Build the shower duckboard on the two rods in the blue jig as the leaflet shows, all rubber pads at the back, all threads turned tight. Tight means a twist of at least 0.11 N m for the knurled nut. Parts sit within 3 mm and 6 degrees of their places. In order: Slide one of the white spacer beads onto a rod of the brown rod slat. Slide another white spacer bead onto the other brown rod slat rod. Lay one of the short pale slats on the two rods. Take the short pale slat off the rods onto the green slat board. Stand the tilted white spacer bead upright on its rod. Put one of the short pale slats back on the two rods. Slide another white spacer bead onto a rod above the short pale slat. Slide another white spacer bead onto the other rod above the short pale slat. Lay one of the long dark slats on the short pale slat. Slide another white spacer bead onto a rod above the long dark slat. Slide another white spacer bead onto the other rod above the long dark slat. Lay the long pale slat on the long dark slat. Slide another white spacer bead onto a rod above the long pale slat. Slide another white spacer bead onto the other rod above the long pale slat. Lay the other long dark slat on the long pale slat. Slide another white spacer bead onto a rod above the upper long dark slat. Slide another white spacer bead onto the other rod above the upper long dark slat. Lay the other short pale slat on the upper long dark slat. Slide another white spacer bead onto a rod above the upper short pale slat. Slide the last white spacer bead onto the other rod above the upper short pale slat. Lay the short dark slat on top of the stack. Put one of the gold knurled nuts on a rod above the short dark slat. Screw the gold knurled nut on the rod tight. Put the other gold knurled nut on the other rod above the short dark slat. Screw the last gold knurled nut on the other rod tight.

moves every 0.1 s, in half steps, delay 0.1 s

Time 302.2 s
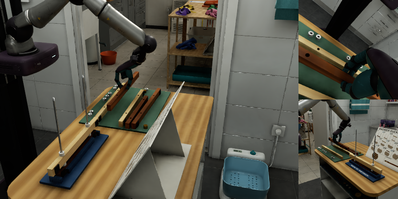C526 R472643579501600500408501538013t514533624i524561625m506562625r490543556l478542551e428538573

R481454454500544500500
R481454454500546500500
R481456454500546500500
R481456454500544500500
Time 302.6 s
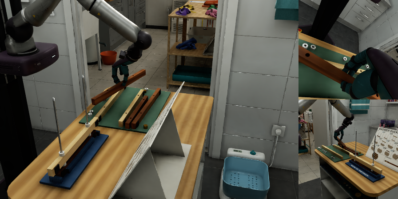C526 R469635571501600499422502563013t514533624i524561625m506562625r490543556l478542551e421532566

R481456454500544500500
R481454454500544500500e465470481
R481454454502544499500e464470484
R481454454502544499500
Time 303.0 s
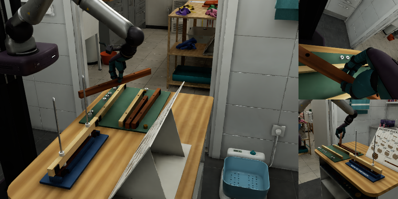C526 R466627562501600499442502582013t514533624i524561625m506562625r490543556l478542551e414526563

R481456454500546500500
R481456454500546500500
R481456454500546500500
R481456454500544500500
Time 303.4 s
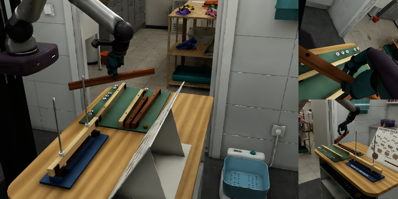C526 R462619554501600499468501595013t514533624i524561625m506562625r490543556l478542551e407520560

R481454454500544500500
R481456454500544500500
R481456456500544500500
R481456456500544500500
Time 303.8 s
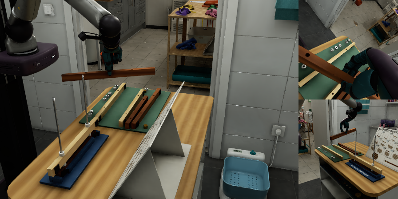C526 R459612545500600499496501600013t514533624i524561625m506562625r490543556l478542551e400515558

R481454454500546500500t503515495
R481454454500546500500
R481454456500544500500
R481456456500544500500
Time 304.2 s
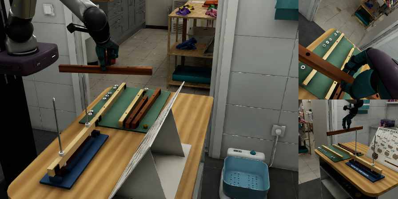C526 R456604537500600499524501597013t515533624i524561625m506562625r490543556l478542551e393511559

R481456456500544500500
R481456454500546500500
R479456455500544500500
R481456456499544498500
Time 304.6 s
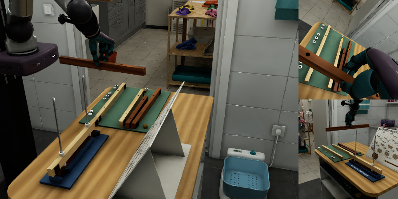C526 R453596528499600499551501586013t515533624i524561625m506562625r490543556l478542551e387507560

R481456456499544498500
R481458454498546501500
R480464452500546500500
R479470450500546500500
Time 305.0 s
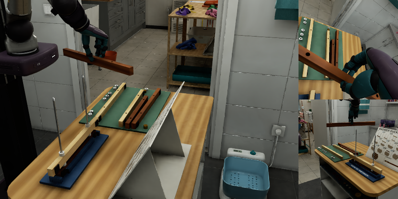C526 R450589520499600499573501568013t515533624i524561625m506562625r490543556l478542551e382504563

R479476448500544500500
R478482446498544501500
R477488444500544500500
R477492443500544500500e498496505
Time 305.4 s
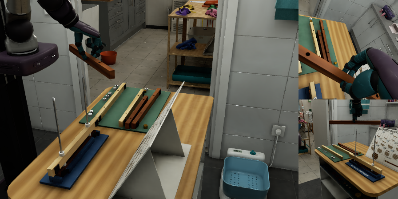C526 R446585510499600499589501545013t515533624i524561625m506562625r490543556l478542551e379503564

R474496441500544500500
R476498441497544499500
R476500441497546499500
R476498441498546501500
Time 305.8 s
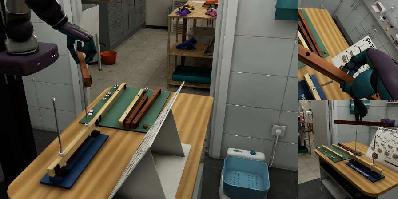C526 R442585497499600500599501514013t515533624i524561625m506562625r490543556l478542551e379503564

R473498440500546500500
R475498439500544500500
R476500441500544500500
R478506446498540501500
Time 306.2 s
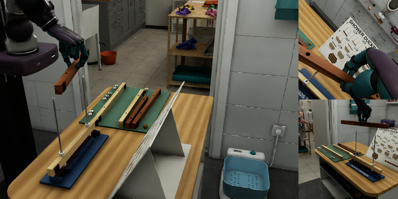C526 R438585487499600500599501490013t515533624i524561625m506562625r490543556l478542551e379503563

R481514456498534501500
R487522471498524501500
R490524485
R494518496499506498500
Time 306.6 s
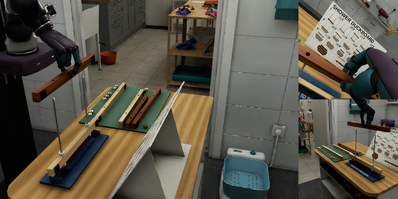C526 R436589481498600500596502473013t515533624i524561625m506562625r490543556l478542551e381504562

hold
hold
hold
Rt501515495i499490496
hold
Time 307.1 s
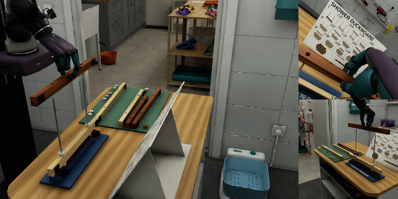C526 R435590480499600500596501472013t515533624i524561625m506562625r490543556l478542551e381504561

R498502501
R496506501501502497500
R496508501503502497500
R496508501503502497500
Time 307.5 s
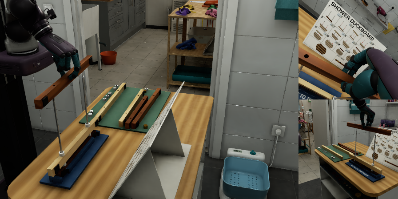C526 R435591480500600501596500471013t514533624i524560625m506562625r490543556l478542551e380505561

R496508501
R498510501
R499512503
R499514503
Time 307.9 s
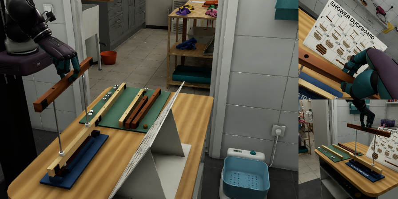C526 R435593480501600502596500471013t514533624i524560625m506562625r490543556l478542551e381505560

R499514503
R497516503t503516495i498492497m500494498
R497518503
hold
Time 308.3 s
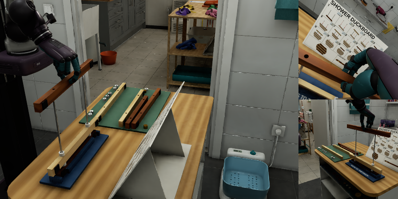C526 R435594480501600501596499471013t514533624i524560624m507561624r490543556l478542551e381505559

hold
hold
R498502501
R498494501
R498480501
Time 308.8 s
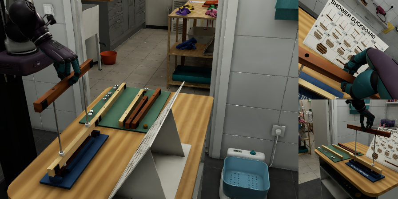C526 R435595480501600502596500471013t514533624i524560624m507561625r490543556l478542551e381506559

R498468501t504516495m499494498
R497464503
R497472503
R497484503
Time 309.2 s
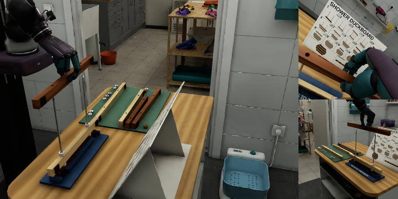C526 R435590480501600502596500471013t515532624i524560625m506561625r490543556l478542551e380504561

R498490501
hold
hold
hold
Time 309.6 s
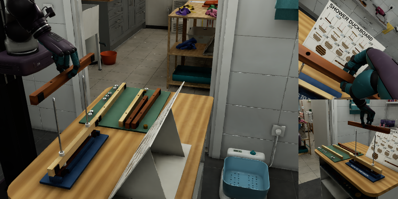C526 R435589480501600502596500471013t515532624i524560625m506561625r490543556l478542551e380504561

R499516503500502500500
R500530504497504499500
R500532504
R499522503
